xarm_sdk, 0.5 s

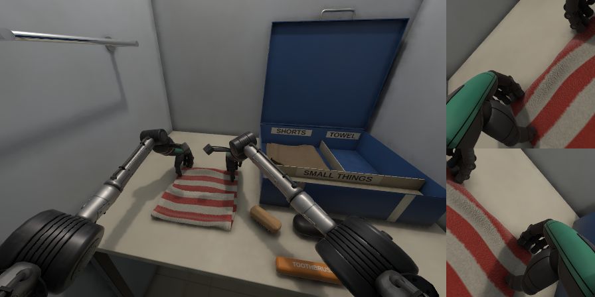R 741 -32 21, 1 0 -100, 100 10 1, 52, tips 15 13 124, 21 81 126, 4 80 125, -13 81 121, -28 82 109. L 770 160 19, 0 -1 -100, -92 40 0, 52, tips 15 -13 124, 21 -80 125, 4 -80 125, -12 -81 121, -27 -82 109. Base. Head 0 15. Camera 213 0 444, 86 0 -50, 0 -100 0
right.set_servo_cartesian([740.6, -31.9, 21.2, 179.6, -0.2, 95.6])
right.set_gripper_position(463)
right.move_thumb(15.1, 13.2, 124.4)
right.move_index(21.2, 80.7, 125.5)
right.move_middle(4.3, 80.3, 125.5)
right.move_ring(-12.9, 80.5, 121.5)
right.move_little(-27.8, 82.5, 109.3)
left.set_servo_cartesian([770.4, 160.1, 18.8, 180.0, -0.5, -113.7])
left.set_gripper_position(459)
left.move_thumb(15.0, -13.4, 124.3)
left.move_index(21.2, -80.4, 125.2)
left.move_middle(4.1, -80.0, 125.0)
left.move_ring(-12.2, -81.0, 121.2)
left.move_little(-27.5, -82.5, 109.0)
base.move(0.0, 0.0, 0.0)
head.move(0.0, 15.0)

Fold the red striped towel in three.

right.set_servo_cartesian([739.7, -31.9, 16.7, 179.7, -0.3, 95.6])
right.set_gripper_position(424)
right.move_thumb(15.1, 16.4, 124.3)
right.move_index(21.2, 77.8, 125.5)
right.move_middle(4.3, 77.4, 125.4)
right.move_ring(-12.9, 77.5, 121.5)
right.move_little(-27.8, 79.5, 109.3)
left.set_servo_cartesian([769.6, 160.1, 14.7, 179.9, -0.5, -113.7])
left.set_gripper_position(424)
left.move_thumb(14.8, -16.5, 124.3)
left.move_index(21.1, -77.4, 125.2)
left.move_middle(4.1, -78.1, 125.0)
left.move_ring(-12.2, -78.0, 121.2)
left.move_little(-27.5, -78.5, 109.0)
base.move(-0.2, 0.0, 0.0)
